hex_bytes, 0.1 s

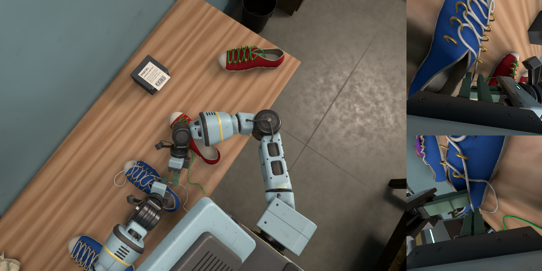R -96 1095 22, -13 54 -83, 15 84 52, 2. L -138 1088 24, 15 83 54, 25 -56 79, 14. Base. Camera 1175, 1 98 19, 100 -1 0

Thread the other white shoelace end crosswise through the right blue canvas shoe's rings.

800800800800800800FFF7FC7F5811800800800DEB800800800
